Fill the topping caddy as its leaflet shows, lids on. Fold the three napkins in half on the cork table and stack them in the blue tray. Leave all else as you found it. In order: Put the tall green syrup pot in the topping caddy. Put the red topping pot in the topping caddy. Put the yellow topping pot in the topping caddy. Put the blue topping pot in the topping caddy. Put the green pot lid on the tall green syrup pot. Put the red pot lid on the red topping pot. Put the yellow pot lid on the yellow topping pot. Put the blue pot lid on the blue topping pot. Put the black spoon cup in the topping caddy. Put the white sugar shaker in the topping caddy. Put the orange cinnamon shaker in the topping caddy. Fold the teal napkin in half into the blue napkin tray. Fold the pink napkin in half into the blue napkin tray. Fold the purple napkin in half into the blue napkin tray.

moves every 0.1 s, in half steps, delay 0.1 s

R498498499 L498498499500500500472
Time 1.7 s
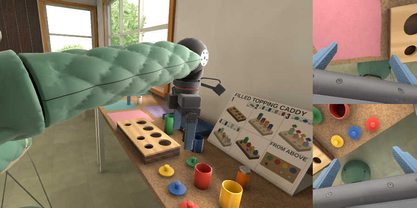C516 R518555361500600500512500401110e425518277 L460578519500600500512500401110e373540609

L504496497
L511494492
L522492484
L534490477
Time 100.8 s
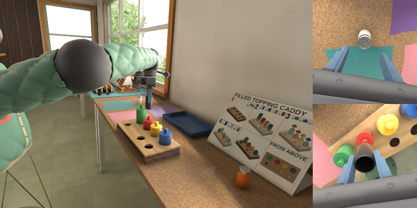C516 R486561473500600500512500401037e455506349 L468582620500600500512500401064e343548619

R408500525e502496523
R413512525e504502527
R423530523e508510529
R450554515e512526524
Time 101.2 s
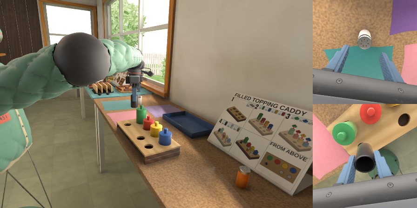C516 R469564478500600500512500401037e455504352 L468582620500600500512500401064e343548619

R474570507e517538520
R490568502
R496554498
R498542499
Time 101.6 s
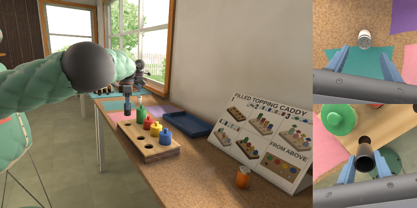C516 R464580480500600500512500401037e458511353 L468582620500600500512500401064e343548619

R498532499
R498526499
R499518497
R499508497
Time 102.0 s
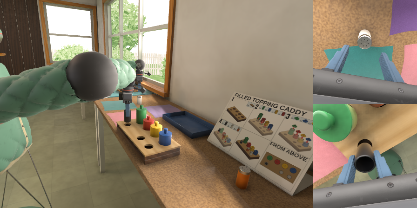C516 R464586480500600500512500401037e459514354 L468582620500600500512500401064e343548619

hold
hold
hold
R497502496
R497508496
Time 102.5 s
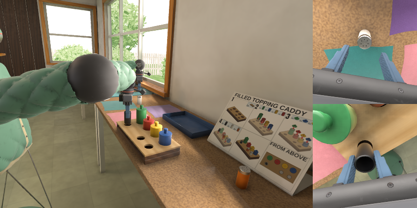C516 R464587480500600500512500401037e459515354 L468582620500600500512500401064e343548619

R499512497
R499512497
R498514499e504510513
R498516499
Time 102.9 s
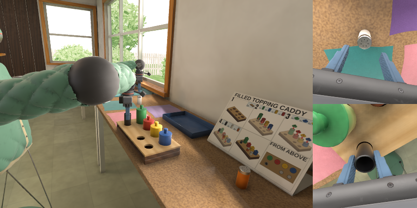C516 R464590480500600500512500401037e459516354 L468582620500600500512500401064e343548619

R498514499
R497516496
R497514496
R499512497
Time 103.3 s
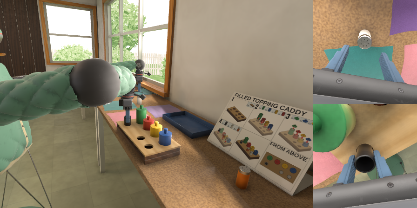C516 R464594480500600500512500401037e460518354 L468582620500600500512500401064e343548619

hold
hold
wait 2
R498498499500500500521
hold
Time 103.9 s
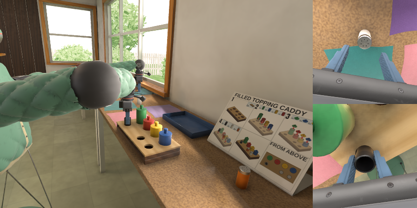C516 R464596480500600500512500401037e460518355 L468582620500600500512500401064e343548619

hold
hold
hold
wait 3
R499488497
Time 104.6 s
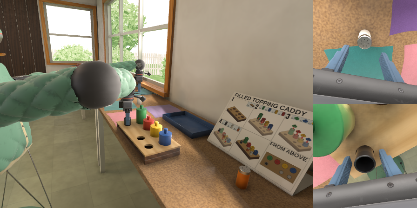C516 R464596480500600500512500401058e460519355 L468582620500600500512500401064e343548619

R499476497
R497460496
R496448498
R498440499
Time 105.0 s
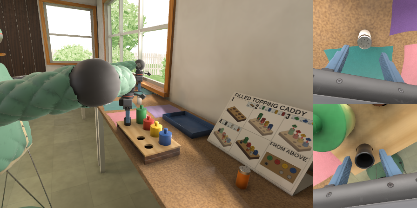C516 R464590479500600500512500401058e459515354 L468582620500600500512500401064e343548619

R499438497e493474510
R501438494
R506440488
R520456470
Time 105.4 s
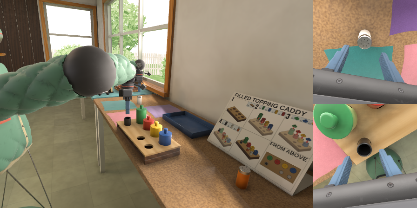C516 R465575478500600500512500401058e457509352 L468582620500600500512500401064e343548619

R535472453
R549482435
R556488426e494512450
R559492420e493514447
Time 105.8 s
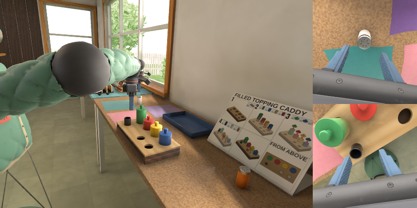C516 R473571468500600500512500401058e455509340 L468582620500600500512500401064e343548619

R559492420e494516450
R561494421e494518454
R561494426500500500504e495520461
R564496427e495520466
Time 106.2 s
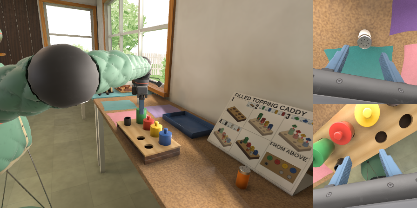C516 R487570451500600500512500401058e452512327 L468582620500600500512500401064e343548619

R569496428
R572498431
R572500434
R573502436
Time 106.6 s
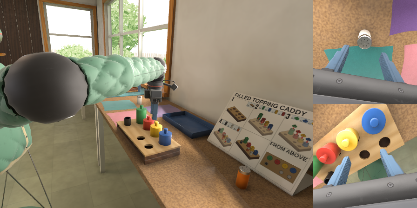C516 R503570436499600500512500401062e451516319 L468582620500600500512500401064e343548619

R576504440e505518498
R579504439e505514503
R575502442
R577502438
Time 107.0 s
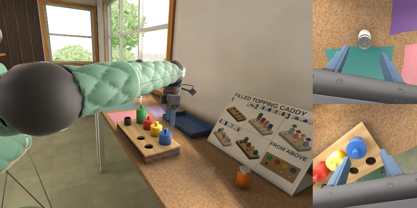C516 R523572421499600500512500401062e451518317 L468582620500600500512500401064e343548619

R577502438
R576504440
R578504441
R578502441
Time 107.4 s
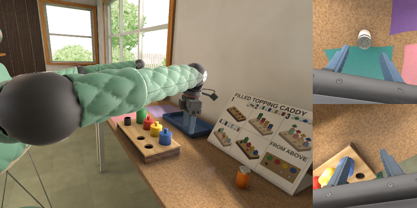C516 R541573408499600500512500401062e452522317 L468582620500600500512500401064e343548619

R575502442e517514533
R578504441
R578504441
R575504442
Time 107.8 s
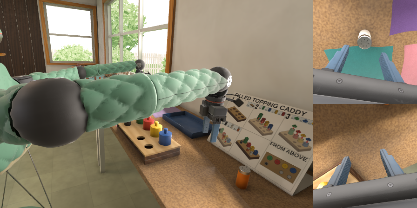C516 R558575396499600500512500401062e455525322 L468582620500600500512500401064e342548619

R572504443
R561508452
R553514458
R541520469
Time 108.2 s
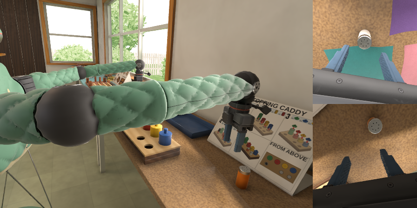C516 R573577385499600500512501401062e458529330 L468582620500600500512500401064e342548619

R528530476
R520536483
R514534487
R510530489
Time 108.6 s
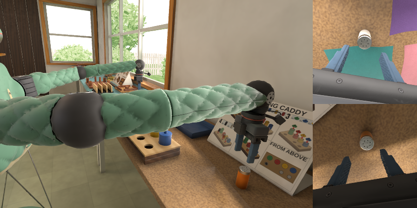C516 R579585381499600500512500401062e460533334 L468582620500600500512500401064e342548619

R505520491
R500508496
hold
hold
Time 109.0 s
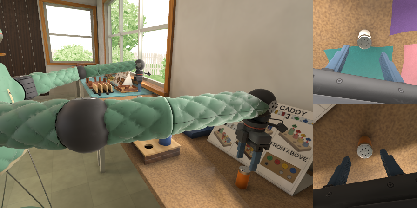C516 R580588381500600500512500401062e460535335 L468582620500600500512500401064e342548620

L499504497
L501514498
L502526501
L504532502
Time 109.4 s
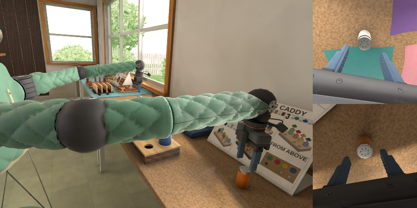C516 R580588381500600500512500401062e460535335 L468585620500600500512500401064e342549620

L503536499
L501540498e515504497
L498538499
L498534499
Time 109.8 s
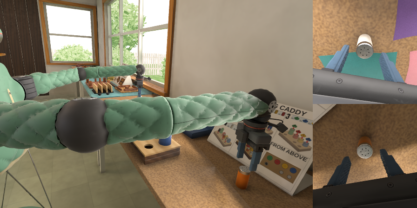C516 R580588381500600500512500401062e460535335 L469594620500600500512500401064e342550620

L499526497
L499516497
hold
L496500498
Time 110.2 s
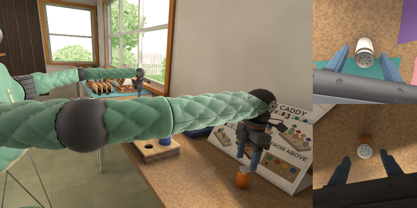C516 R580588381500600500512500401062e460535335 L469600620500600500512500401064e342551620

L496496498500500500465
hold
hold
hold
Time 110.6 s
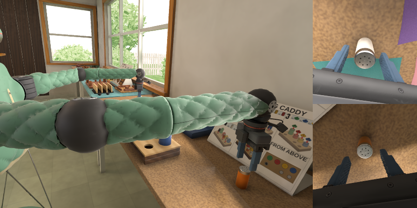C516 R580588381500600500512500401062e460535335 L469600620500600500512500401046e342551620

hold
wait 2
L499496497501500498490
hold
L498496499500500500500
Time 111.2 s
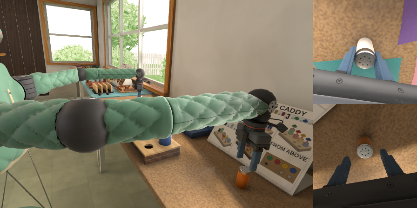C516 R580588381500600500512500401062e460535335 L469600620500600500512500401037e341551620

hold
hold
hold
L499484497
L499472497
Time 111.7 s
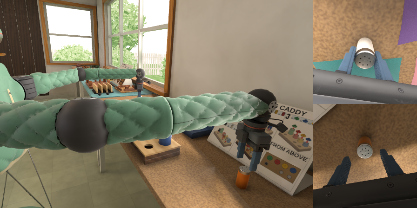C516 R580588381500600500512500401062e460535335 L469600620500600500512500401037e342551620

L499456497
L497444496
L498436490
L498434481
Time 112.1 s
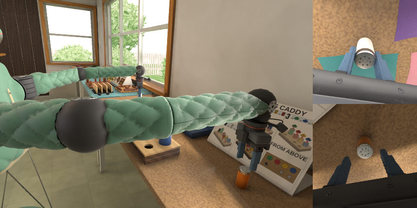C516 R580588381500600500512500401062e460535335 L469591620500600500512500401037e342549620

L501442458e526486493
L502454436e529484492
L503464416e531486491
L503466403
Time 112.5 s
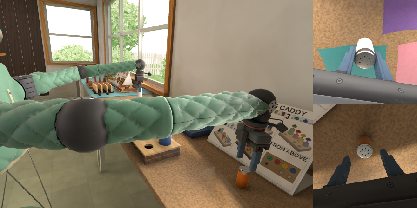C516 R580588380500600500512500401062e460535335 L470580609500600500512500401037e345546619

L504470401
L504470401
L505470399
L505470399e548486484
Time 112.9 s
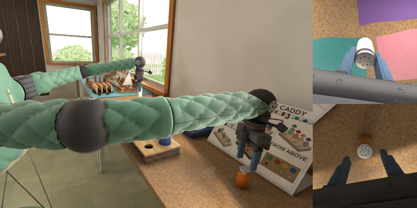C516 R580588381500600500512500401062e460535335 L472573585500600500512500401037e351544617

L504468396e552480482
L504468401
L503470398
L503470398
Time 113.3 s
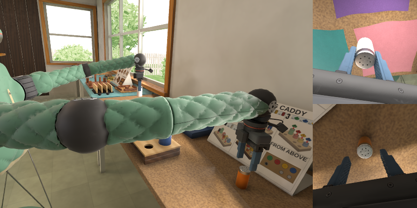C516 R580588380500600500512500401062e460535335 L473568566500600500512500401037e360540614

L506470402
L506470397e565482470
L507474395e567478467
L505476399e565482466
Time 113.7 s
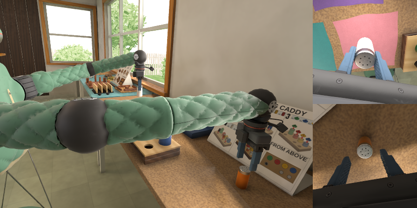C516 R580588381500600500512500401062e460535335 L475562541500600500512500401037e372536609

L506480397e569486461
L508482396e571486458
L510484397e570484455
L511486395e573484450
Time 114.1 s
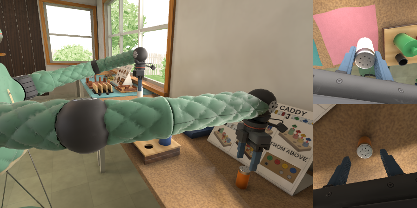C516 R580588381500600500512500401062e460535335 L477559521500600500512500401037e385531601

L509488395e576486445
L510492397e571488445
L511494395e575490437
L512494398e571492437
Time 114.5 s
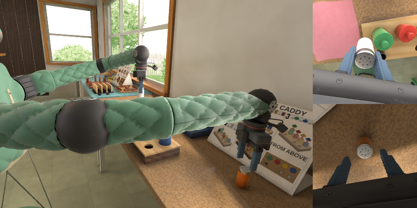C516 R580588381500600500512500401062e460535335 L480558498500600500512500401037e400527589

L512496398e571492433
L513496396e571494428
L513496396e567494427
L513496396e565492421
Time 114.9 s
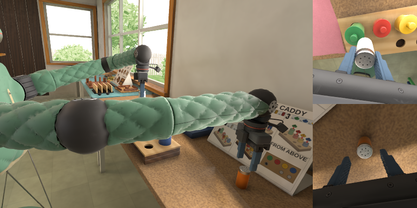C516 R580588380500600500512500401062e460535335 L484557476500600500512500401037e414524575

L514498399
L515504402
L515510409
L515512413e550506425
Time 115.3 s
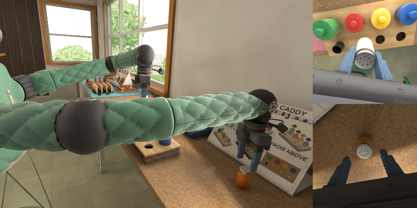C516 R580588380500600500512500401062e460535335 L488559451500600500512500401037e426522559

L515514418e545506426
L515516418e543510425
L516520421
L516526421
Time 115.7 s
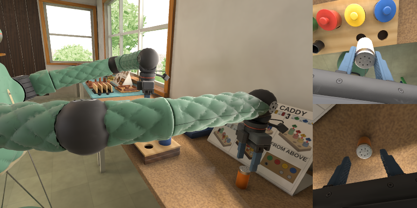C516 R580588380500600500512500401062e460535335 L492563432500600500512500401037e434522543

L513544439
L509558460
L503558481e516538481
L499552497e511534492
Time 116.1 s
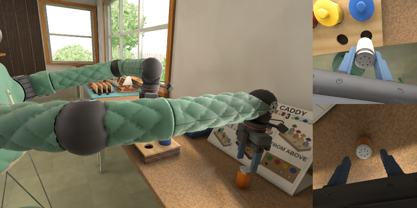C516 R580588380500600500512500401062e460535335 L495574422500600500512500401037e439528536

L497540501e508528493
L497534501
L497524501
L497520501
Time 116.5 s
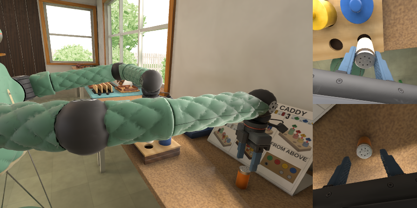C516 R580588380500600500512500401062e460535334 L495583422500600500512500401037e440532536

hold
L498500504
hold
hold
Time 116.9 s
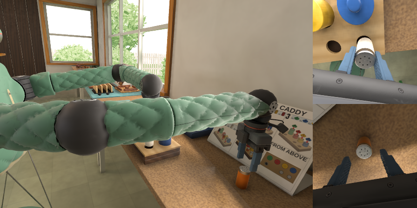C516 R580588380500600500512500401062e460535334 L495586422500600500512500401037e440533536

L497496501
hold
L496496503
L497496505
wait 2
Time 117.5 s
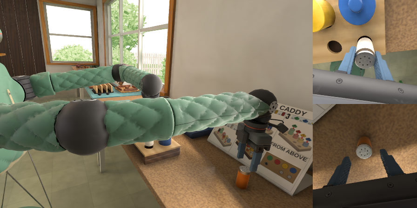C516 R580588380500600500512500401062e460535335 L495585423500600500512500401037e440533537

L497498501
hold
L497500501
L497502501
L497508501
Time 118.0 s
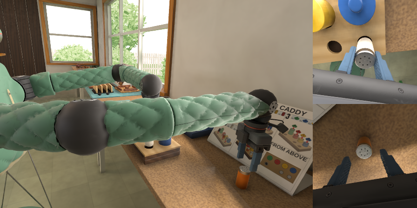C516 R580588380500600500512500401062e460535335 L495586422500600500512500401037e440533536

L497512501
L496514503
L496514503
L497516501
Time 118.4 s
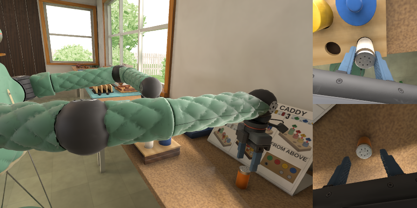C516 R580588380500600500512500401062e460535335 L495590423500600500512500401037e440535537

L499516502
L499514502
L497512501
L497508501
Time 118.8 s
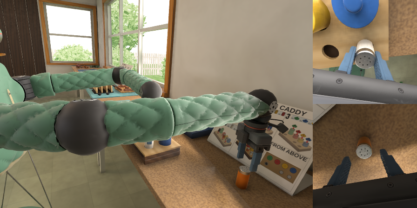C516 R580588380500600500512500401062e460535335 L495594423500600500512500401037e441538537

hold
hold
L497500501500500500521
hold
hold
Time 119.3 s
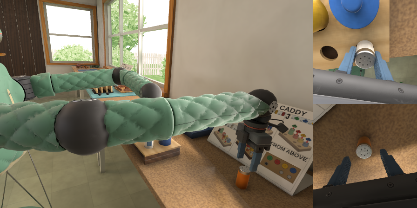C516 R580588380500600500512500401062e460535335 L495594422500600500512500401045e441538537

hold
hold
hold
L499486502
L499474502
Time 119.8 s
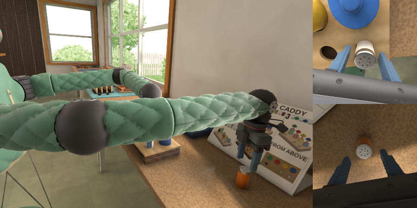C516 R580588380500600500512500401062e460535335 L495595422500600500512500401058e441538537

L497458501e501486494
L497446501e500478491
L497434501
L496432503
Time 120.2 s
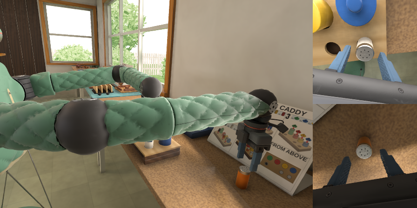C516 R580588380500600500512500401062e460535334 L495584422500600500512500401058e440532536

L496430507
L493436514500502500482
L488444528500508500500e491482513
L482458540500516500500
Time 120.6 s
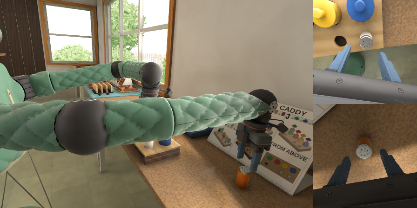C516 R580588380500600500512500401062e460535335 L494571424500600500510500401042e437525539

L474474559500524500500
L468488576500530500500
L465494585500532500500
L464496587500532500500e464516569
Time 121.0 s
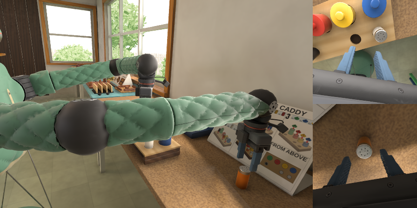C516 R580588380500600500512500401062e460535335 L488567438500600500491500400040e431527553

L463498589502534501500
L462498586502534501500
L462498586500534500500
L464496587499532502500e452520567
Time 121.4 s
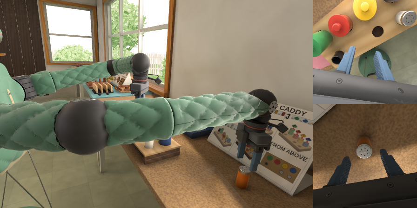C516 R580588380500600500512500401062e460535335 L479567460501600500462500407040e420530570

L463496589501532503500
L463498589502534501500
L462498586500534500500
L462498586500534500500
